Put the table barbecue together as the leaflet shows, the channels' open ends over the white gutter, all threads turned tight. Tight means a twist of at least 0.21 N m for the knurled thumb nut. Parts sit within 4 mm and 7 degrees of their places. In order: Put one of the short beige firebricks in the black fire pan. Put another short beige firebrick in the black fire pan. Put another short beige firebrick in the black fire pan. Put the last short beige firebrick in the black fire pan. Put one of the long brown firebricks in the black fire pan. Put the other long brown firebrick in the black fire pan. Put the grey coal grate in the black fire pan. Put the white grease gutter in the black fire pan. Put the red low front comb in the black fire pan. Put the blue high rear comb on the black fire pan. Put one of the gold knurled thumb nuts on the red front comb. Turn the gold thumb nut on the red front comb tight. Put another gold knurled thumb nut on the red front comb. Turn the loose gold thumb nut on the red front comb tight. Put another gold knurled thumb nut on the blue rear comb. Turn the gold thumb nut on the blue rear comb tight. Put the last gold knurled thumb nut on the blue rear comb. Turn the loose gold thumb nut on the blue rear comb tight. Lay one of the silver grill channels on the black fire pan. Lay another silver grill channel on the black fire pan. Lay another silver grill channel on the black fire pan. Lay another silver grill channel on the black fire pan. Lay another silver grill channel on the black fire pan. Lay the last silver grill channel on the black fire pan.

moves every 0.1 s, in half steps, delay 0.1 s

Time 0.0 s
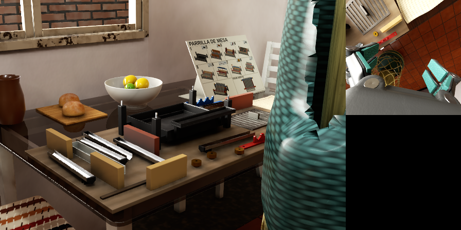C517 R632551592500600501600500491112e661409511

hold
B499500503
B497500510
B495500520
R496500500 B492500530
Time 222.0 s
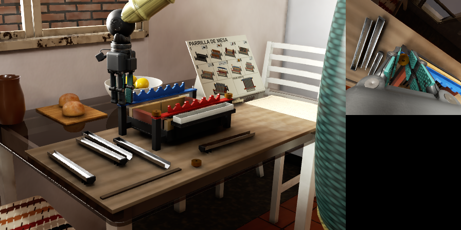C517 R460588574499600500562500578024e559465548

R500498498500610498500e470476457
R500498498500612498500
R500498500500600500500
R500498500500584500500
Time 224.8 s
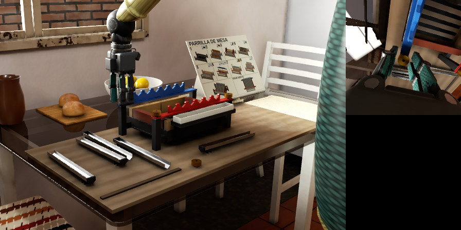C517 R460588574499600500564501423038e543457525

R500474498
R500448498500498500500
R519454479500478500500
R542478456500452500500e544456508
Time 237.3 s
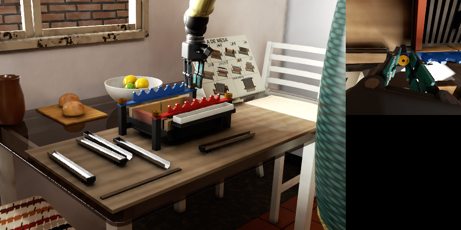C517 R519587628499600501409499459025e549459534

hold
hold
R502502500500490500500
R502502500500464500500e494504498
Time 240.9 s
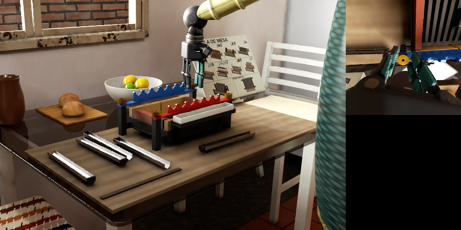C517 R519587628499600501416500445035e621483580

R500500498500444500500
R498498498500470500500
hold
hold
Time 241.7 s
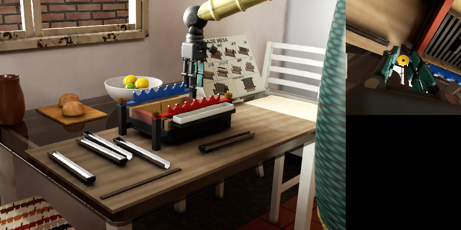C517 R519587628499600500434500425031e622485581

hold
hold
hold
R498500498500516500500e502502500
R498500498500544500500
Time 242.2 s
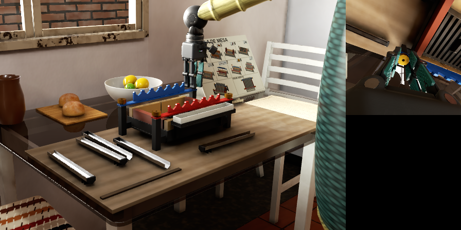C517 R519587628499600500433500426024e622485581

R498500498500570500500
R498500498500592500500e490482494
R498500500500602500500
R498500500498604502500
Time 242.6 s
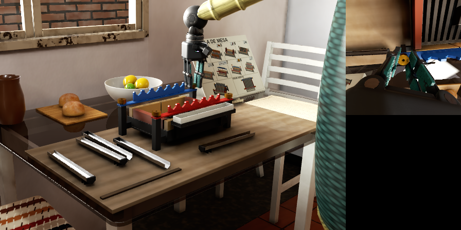C517 R519587628499600501401500483024e619481579

R498500500500606502500
R498500500500606500500e483478489
R498500500498606500500
R498500500498608500500
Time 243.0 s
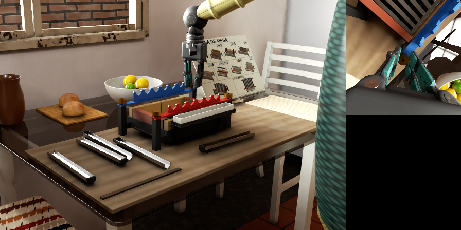C517 R519587628499600500419499558024e615476577

R498500500500612500500
R498500500500612500500e471470483
R498500500500610500500
R498500500498610500500
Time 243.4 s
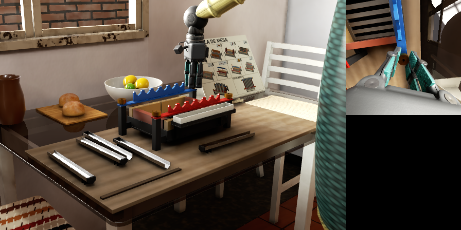C517 R519587628499600501479499598024e611471574

R498500500498612500500e463472478
R498500500498612500500
R498500500498610500500
R498500500498610498500
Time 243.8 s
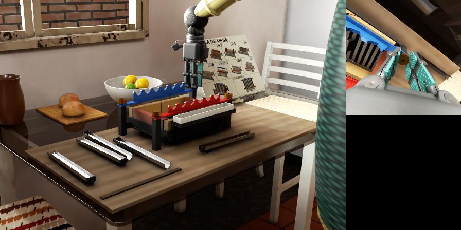C517 R519587628499600501566500575024e601463567

R498500500498610498500e453476472
R498500500500610500500
R500500500500612500500
R500500500498612500500
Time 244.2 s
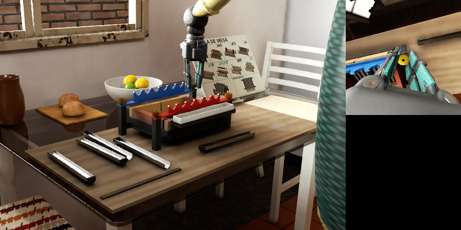C517 R519587628499600501599501512024e593459563

R500500500498610500500e450484468
R500500500500610498500
R500500500500610498500e444490463
R500500500500610498500
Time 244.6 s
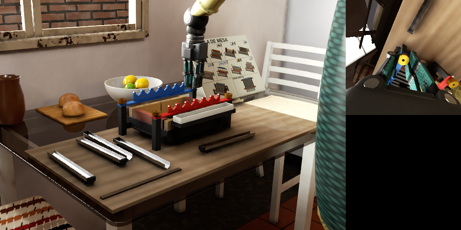C517 R519587628499600501575501434024e581455555

R500500500498610498500
R500500500498612498500
R500500500498610498500e442506463
R500500500500610498500
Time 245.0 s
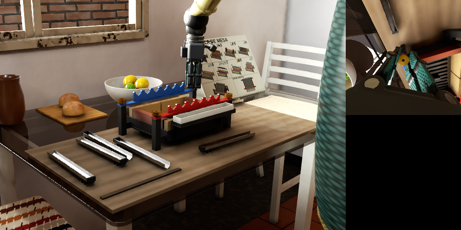C517 R519587628499600500502500400024e569454547

R500500500500610498500
R500500500498610498500
R500500500498602498500
R500500500500580498500e442522461
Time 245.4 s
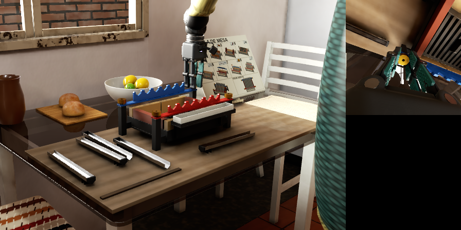C517 R519587628499600500428499431024e556456539

R500500500500552500500e446524461
R498500500500526498500
hold
hold
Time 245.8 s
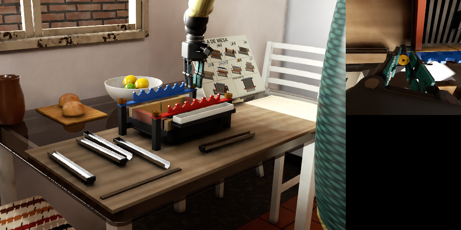C517 R519587628499600500409499459024e546461532

R500500500502498500511
hold
hold
hold
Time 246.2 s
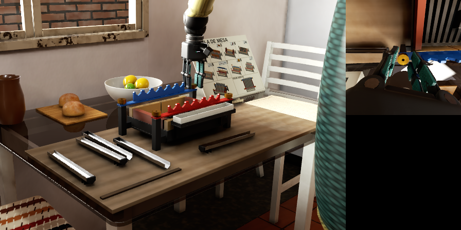C517 R519587628499600501409500458035e546461532

R500498498500498500500
R500498498500478500500e492504496
R500500498500450500500e498502500
R500500498500424500500
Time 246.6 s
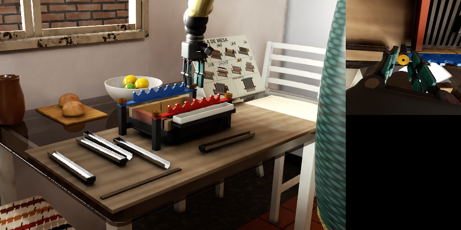C517 R519587628499600501415500448035e545461531

R502500500502402500500
R502498502502392500500
R500500500500390500500
R498498500500390500500
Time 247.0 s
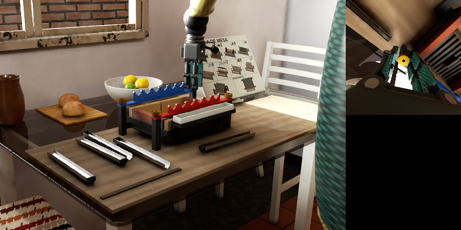C517 R519587628499600501472501404035e552458536

R500498500500390500500
R502498500502388500500
R500498500502390502500
R498498498500390502500e564494541
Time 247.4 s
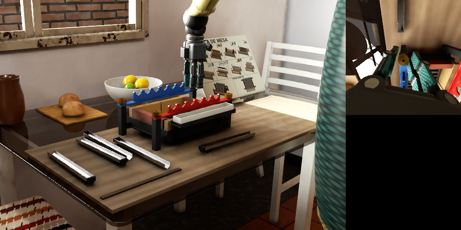C517 R519587628499600501552501415035e564455544

R500500498500390500500
R500500500502390500500
R500498500502390500500
R500498498500390500500e560510539
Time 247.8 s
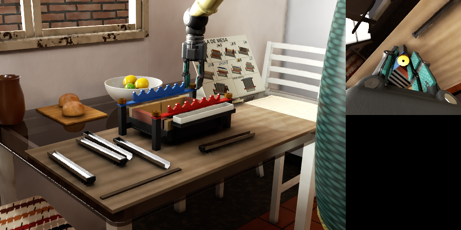C517 R519587628499600501598501481035e576454552

R500500498500390500500
R500500500502390500500
R498500500502390500500
R498498498500390500500e556526537
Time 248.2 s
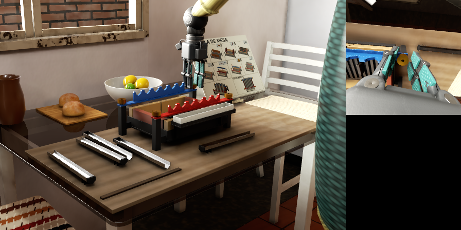C517 R519587628499600501580500560035e588457560

R500500498500390500500
R500500500500390500500
R498500498502390500500
R498500496502390502500
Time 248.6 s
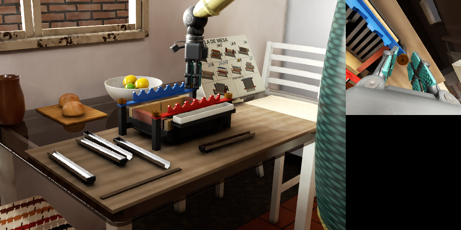C517 R519587628500600501509499600035e599462567

R500498498500390500500e547534528
R502500500500388500500
R500500500502390500500
R498500498502390500500
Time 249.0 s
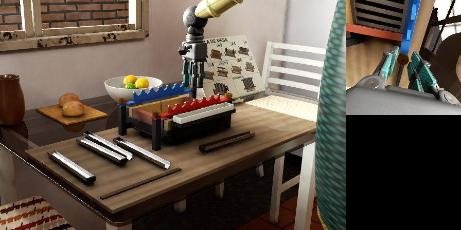C517 R519588628499600501425499567035e610470574

R498498496502388500500
R500498498500390500500e533536520
R500500498500390500500
R500502500500392500500
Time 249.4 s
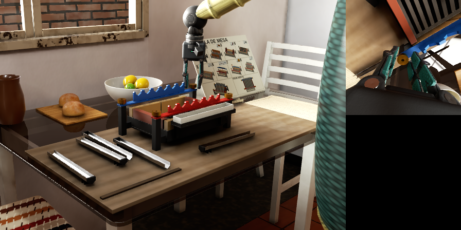C517 R519588628499600501401499489035e616477577

R500500498502394500500e523528513
R500498496502410500500e527534515
R500498498500432500500
R500502500500460500500
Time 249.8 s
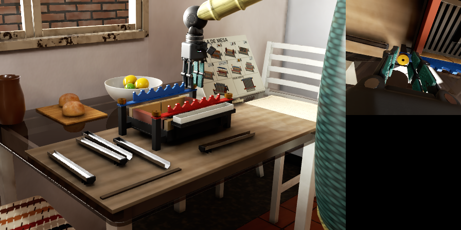C517 R519588628499600501425500434035e620482580

R498500500500484500500
hold
hold
R500500500500502500481
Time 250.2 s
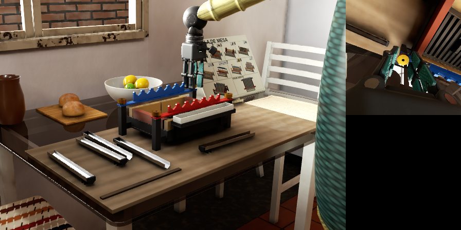C517 R519588628499600501434500425035e621484580

hold
R500498498
hold
hold
R500498498500518500500
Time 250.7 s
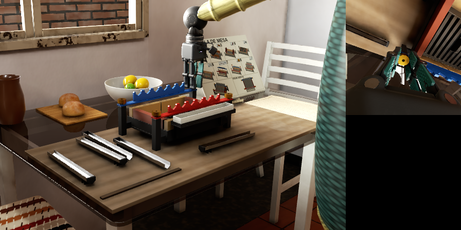C517 R519588628499600500434500425024e621484580

R498498498500546500500
R498498498500572500500e492486494
R498498498500592500500
R498498498500602502500
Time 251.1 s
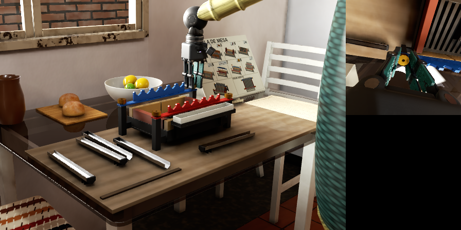C517 R519588628499600501414500449024e619482579

R498498500500606502490e483474489
R498498500498606500500
R498498500498608500500
R498496500500610500500e477472485
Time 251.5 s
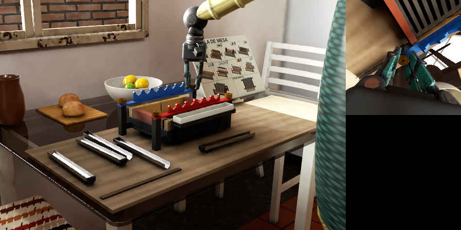C517 R519588628499600501403499525023e615476577

R498496500500612500500
R498496500498612500500
R498496500498610500500
R498496500500610500500
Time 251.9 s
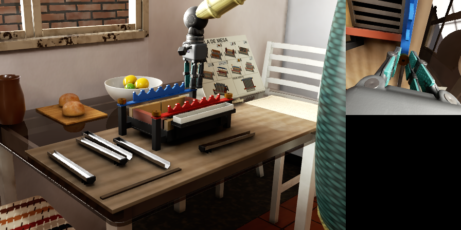C517 R519588628499600501454499589023e609470573

R498496500500610500500e461472478
R498496500498610500500
R498496500498612500500
R498496500498612498500
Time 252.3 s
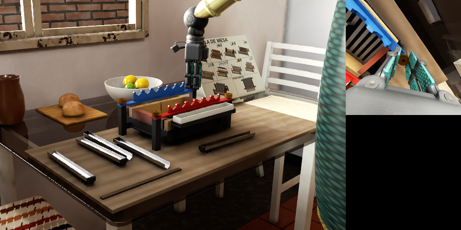C517 R519588628499600501534500594023e601463568

R498496500498610498500e451476470
R498496500498610500500
R500496500500610500500
R500496500500612498500
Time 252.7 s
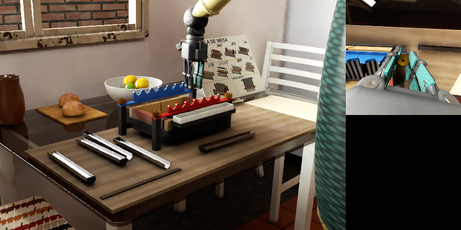C517 R519588628499600500592501538023e591458562

R500496500498612498500
R500496500498610498500e446490465
R500496500500610498500
R500498500500610498500
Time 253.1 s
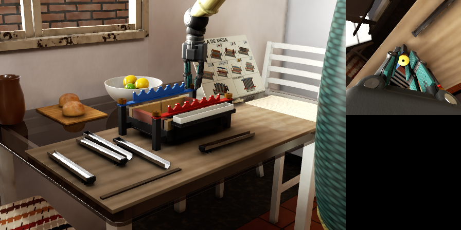C517 R519588628498600500585502448023e576454552

R500498500498610498500
R500498500498610498500e442504463
R500498500498612498500
R500498500498610498500
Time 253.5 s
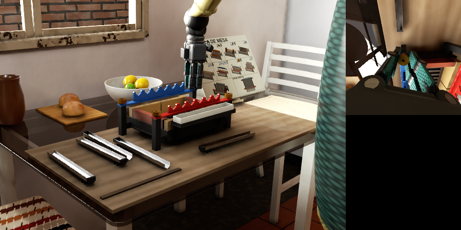C517 R519588628498600501519501402023e564455544

R500498500498610498500
R500498500498610498500
R500496500498612498500e448520463
R500496500498600498500
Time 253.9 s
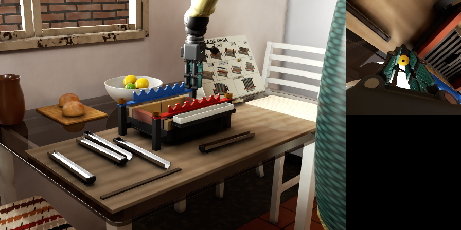C517 R519588628498600501448500414023e554457538

R500496500500574498500e451524468
R500496500500546500500e455524470
R500496500500520500500
hold
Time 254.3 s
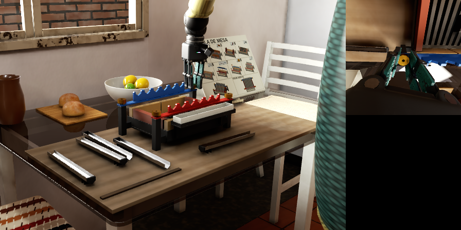C517 R519588628499600501410499456023e545462531

R500496500
hold
R500496500500500500511
hold
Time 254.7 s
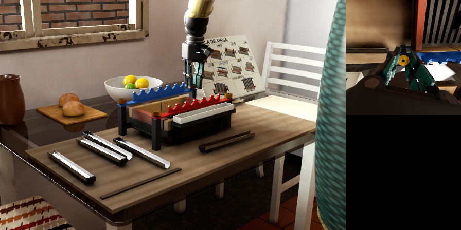C517 R519588628499600501409499458023e544463531

hold
hold
R500502498500486498500
R500502498500458498500
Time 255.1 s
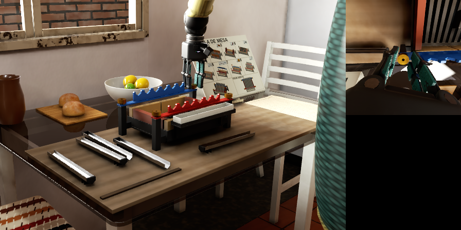C517 R519587628499600501409499458034e544462531

R500500498502430500500
R502498500502408502500
R502498500500394500500
R500500500500390500500
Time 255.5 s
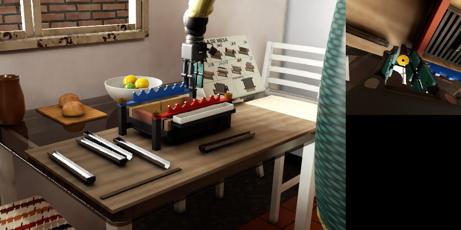C517 R519588628499600501438500421034e549459534

R498498500502388500500
R500498500502390500500
R500498498500390500500
R500498500500390500500e564490543
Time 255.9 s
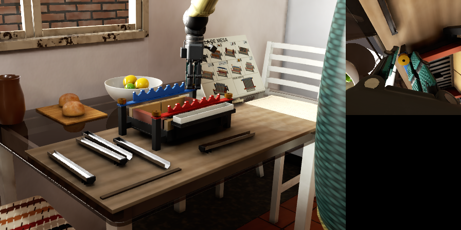C517 R519588628499600501517501401034e560456542

R500498500500390500500
R500498500500390502500
R500498498500390502500
R500498498502390500500
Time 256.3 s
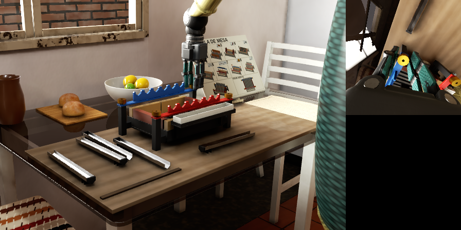C517 R519588628499600501584501446034e573454550

R500500500502390500500
R498500500502390500500
R498500500500390500500e558518537
R500498498500390500500
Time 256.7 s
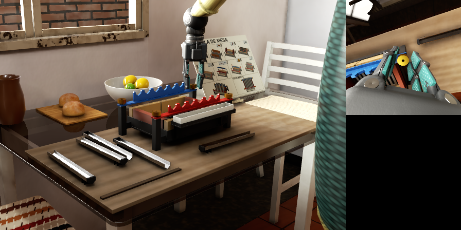C517 R519588628499600501596500526034e585456558

R500498498500390500500
R498498498502390500500
R498500498502390500500
R500500498500390500500e552532533
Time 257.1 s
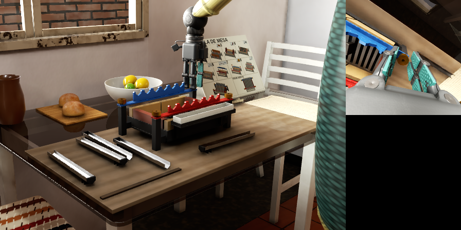C517 R519588628500600501536499593034e598462566

R502500498500390500500
R500500500500390502500
R498500498502388500500
R498498498502390500500
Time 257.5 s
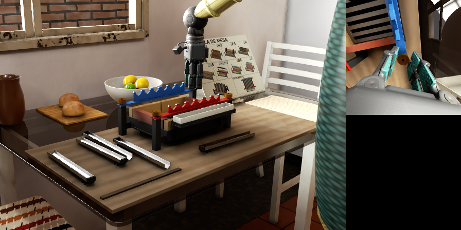C517 R519588628499600501455499589034e608469572

R500498498500390500500e537534522
R502500498500390500500
R500502500502390500500
R498500498502390500500
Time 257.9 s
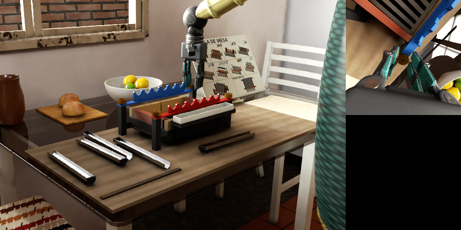C517 R519588628499600501407499536034e613474575

R498498496500390500500e527532515
R500498498500392500500
R502502500502404500500
R500500500502424500500
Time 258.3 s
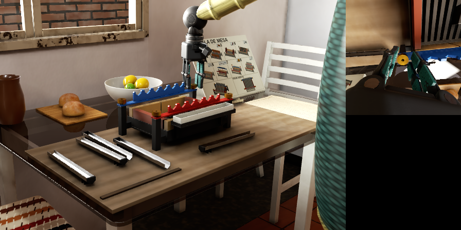C517 R519588628499600501410500457034e618480579

R498498498500450500500
R500498498500478500500
R500500498
hold
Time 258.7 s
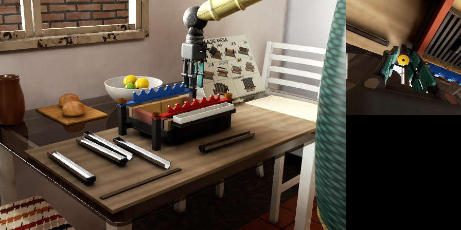C517 R519588628499600501434500425034e620482579

hold
hold
R500498498500500500481
hold
hold
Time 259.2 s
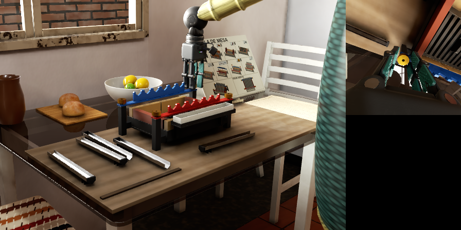C517 R519588628499600501434500425026e620482579

hold
R498500498500502500500
R498500498500526500500e500502500
R498500498500556500500
